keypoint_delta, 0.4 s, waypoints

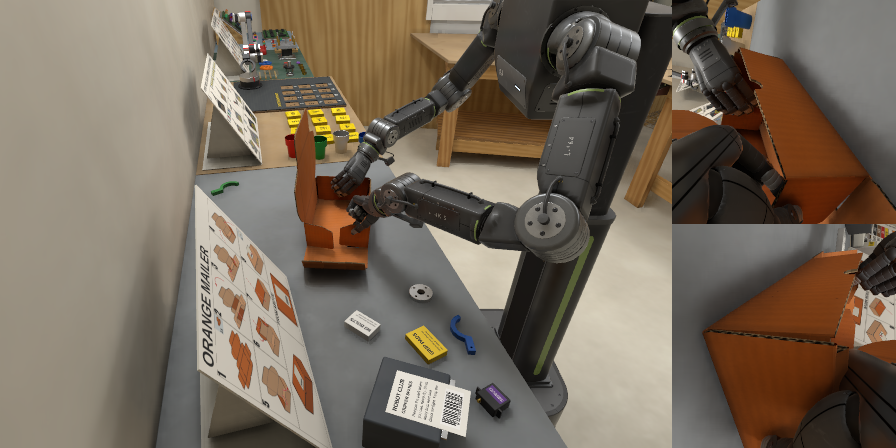R 8 629 1082, -69 72 11, -10 6 -99, 9, tips 13 30 104, 18 52 104, 3 51 104, -11 50 102, -23 50 92. L 40 608 856, -55 83 -4, 6 -1 -100, 0, tips 12 -35 102, 14 -44 103, 5 -38 52, -8 -36 47, -18 -35 43. Base. Camera 1463, 0 57 82, 100 1 0

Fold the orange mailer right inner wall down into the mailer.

R499509497500500497501499515t501519492i499487495m500494497r500497499l500500500 L498506499501500500501500500t504478489i504519490m500500500r500501500l500500500 B500500500
